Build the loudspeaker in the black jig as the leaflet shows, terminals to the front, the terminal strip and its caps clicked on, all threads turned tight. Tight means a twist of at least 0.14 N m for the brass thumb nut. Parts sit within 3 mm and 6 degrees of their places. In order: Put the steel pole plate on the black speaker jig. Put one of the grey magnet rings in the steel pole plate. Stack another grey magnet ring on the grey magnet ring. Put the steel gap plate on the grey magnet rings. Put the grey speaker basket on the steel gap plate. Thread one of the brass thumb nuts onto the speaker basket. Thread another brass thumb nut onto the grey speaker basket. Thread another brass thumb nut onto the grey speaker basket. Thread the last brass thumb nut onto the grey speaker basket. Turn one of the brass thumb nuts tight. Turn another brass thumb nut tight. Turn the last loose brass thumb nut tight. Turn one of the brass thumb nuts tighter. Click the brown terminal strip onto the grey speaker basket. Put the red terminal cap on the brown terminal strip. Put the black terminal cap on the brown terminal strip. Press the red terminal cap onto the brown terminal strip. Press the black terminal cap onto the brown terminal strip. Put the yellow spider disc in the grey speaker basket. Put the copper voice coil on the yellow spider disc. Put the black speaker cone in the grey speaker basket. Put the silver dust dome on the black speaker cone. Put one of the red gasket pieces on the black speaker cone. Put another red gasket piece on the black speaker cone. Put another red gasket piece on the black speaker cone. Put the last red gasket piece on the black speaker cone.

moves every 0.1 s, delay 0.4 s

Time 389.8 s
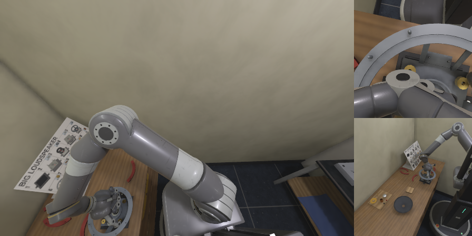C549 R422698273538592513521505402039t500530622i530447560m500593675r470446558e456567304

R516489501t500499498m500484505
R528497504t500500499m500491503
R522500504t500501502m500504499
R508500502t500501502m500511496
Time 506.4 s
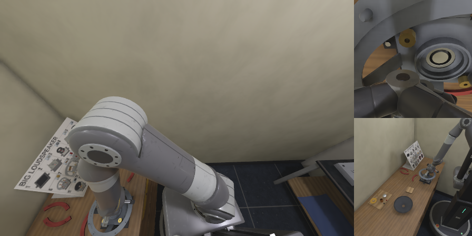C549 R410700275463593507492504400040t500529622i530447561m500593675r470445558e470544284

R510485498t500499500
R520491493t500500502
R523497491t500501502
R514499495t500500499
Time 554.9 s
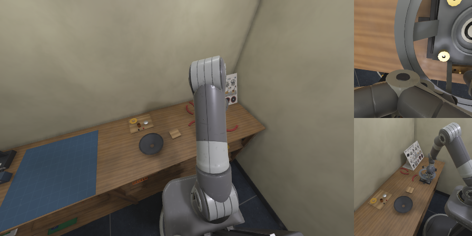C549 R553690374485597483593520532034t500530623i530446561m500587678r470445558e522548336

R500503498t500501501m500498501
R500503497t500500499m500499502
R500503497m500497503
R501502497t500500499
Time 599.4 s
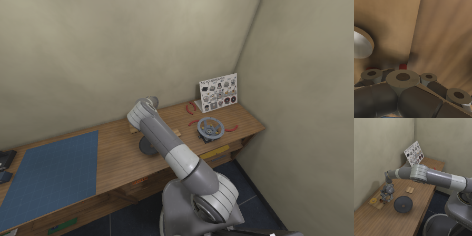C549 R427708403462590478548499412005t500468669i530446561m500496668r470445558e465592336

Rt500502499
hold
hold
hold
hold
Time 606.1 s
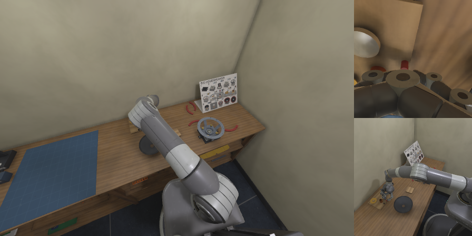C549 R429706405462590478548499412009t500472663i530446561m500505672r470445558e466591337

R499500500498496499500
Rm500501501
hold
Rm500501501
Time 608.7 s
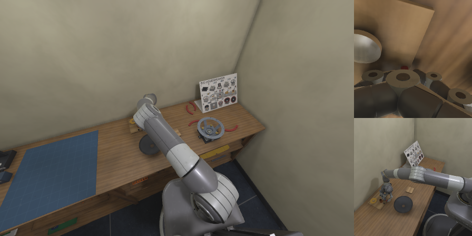C549 R428709405469590469558492419009t500472663i530446561m500505675r470445558e468600341

Rt500500499m500497498
Rt500500498m500496498
hold
Rt500501498
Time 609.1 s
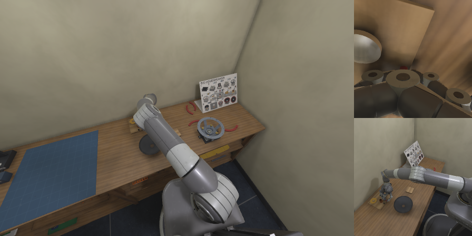C549 R428709405469590469558492419006t500472663i530446561m500501674r470445558e468600341

Rt500501498m500498499
R500499500
R500498500
R500497500
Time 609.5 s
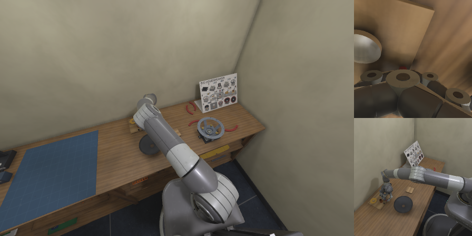C549 R428709405469590469558492419005t500471662i530446561m500499673r470445558e468600341

hold
R500499500
hold
hold
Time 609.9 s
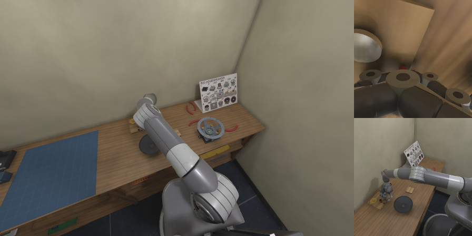C549 R428708405469590469558492419006t500470660i530446561m500500673r470445558e468599341

hold
hold
hold
hold
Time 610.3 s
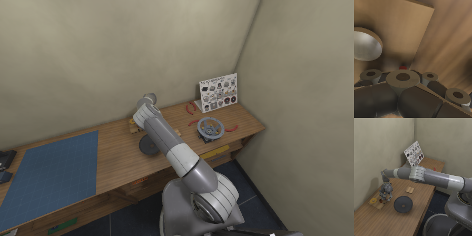C549 R428708405469590469558492419005t500471661i530446561m500500673r470445558e468599341

hold
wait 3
R500501500
hold
hold
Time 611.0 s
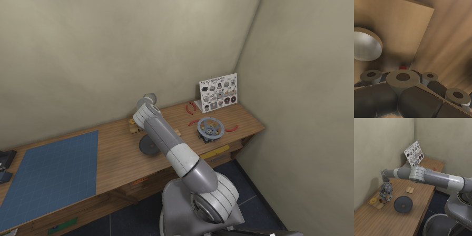C549 R428708405469590469558492419005t500471661i530446561m500500673r470445558e468599341

hold
Rt500501499m500498499
Rt500501499
Rt500501498
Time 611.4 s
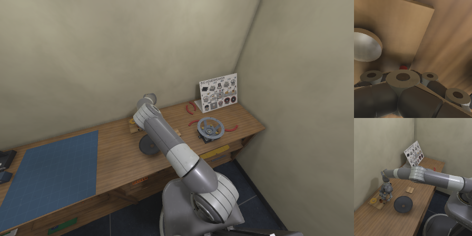C549 R428708405469590469558492419004t500471660i530446561m500499673r470445558e468599341

hold
Rt500501498
hold
hold
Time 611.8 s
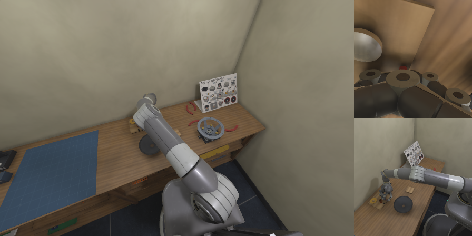C549 R428708405469590469558492419006t500470660i530446561m500500673r470445558e468599341

hold
hold
hold
hold
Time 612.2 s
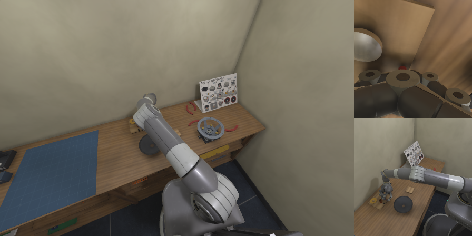C549 R428708405469590469558492419006t500470658i530446561m500500673r470445558e468599341

hold
hold
Rt500501499
Rt500501498
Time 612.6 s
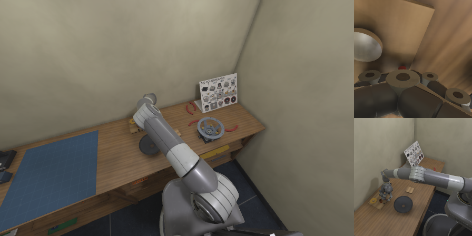C549 R428708405469590469558492419005t500470658i530446561m500499673r470445558e468599341

hold
Rt500501498
hold
hold
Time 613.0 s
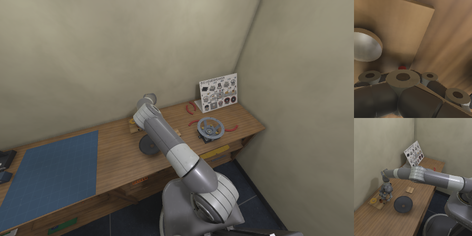C549 R428708405469590469558492419006t500470657i530446561m500500673r470445558e468599341

hold
hold
hold
hold
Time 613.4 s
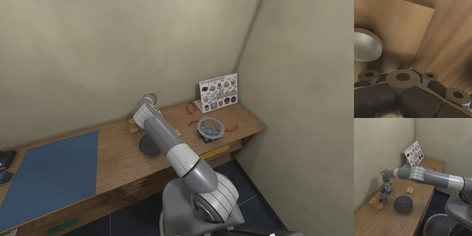C549 R428708405469590469558492419006t500470656i530446561m500500673r470445558e468599341

hold
R502500501495500497500
R503500502490500495500
R504502504489500494500
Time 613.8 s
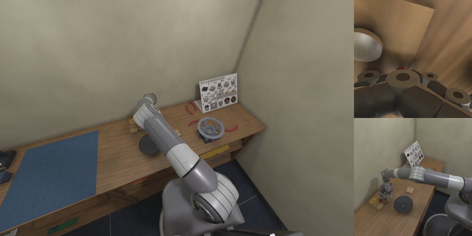C549 R428708405469590469558492419006t500470655i530446561m500500673r470445558e468599341

R504503503490500495500t500501499
R502502501493500497500t500501498
hold
Rt500500499
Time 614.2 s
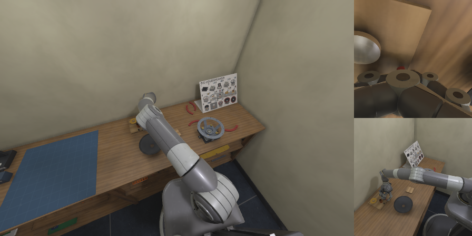C549 R429708406473588461557482420006t500470655i530446561m500499673r470445558e472609346

Rt500500498
Rt500502502
hold
hold
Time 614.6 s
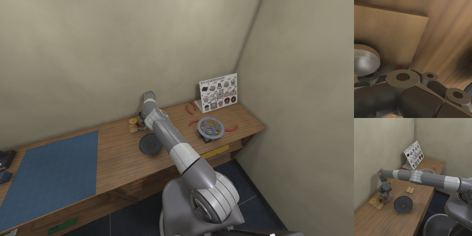C549 R430709406477586454556473422005t500470653i530446561m500499673r470445558e475616350

Rt500502503
hold
Rt500502503
hold
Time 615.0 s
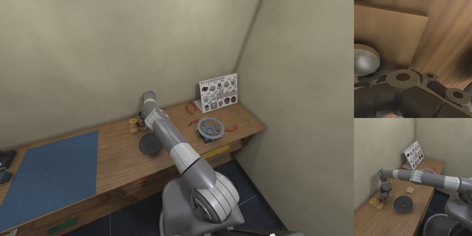C549 R430708406477586454556473422005t500471655i530446561m500500673r470445558e475616350

hold
hold
Rt500499503
Rt500500503
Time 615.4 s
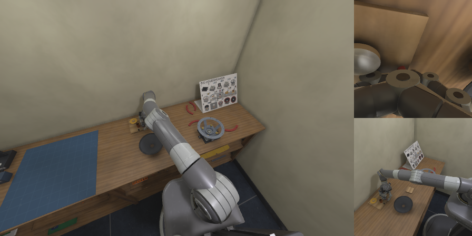C549 R430708406477586454556473422005t500472658i530446561m500500673r470445558e475616350

hold
Rt500501502
Rt500501502m500504502
Rt500501502
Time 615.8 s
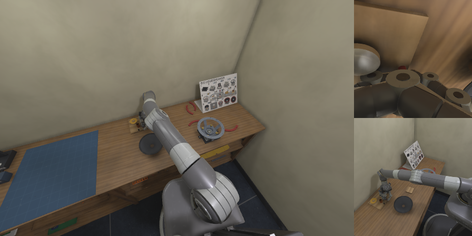C549 R430709406477586454556473422005t500471660i530446561m500500673r470445558e475616350

Rt500499503m500505502
Rt500497503m500504502
Rt500495503i500500499m500501501r500500499
Rt500493503i500500499m500500501r500501500
Rt500493503i500501500m500500501r500501500
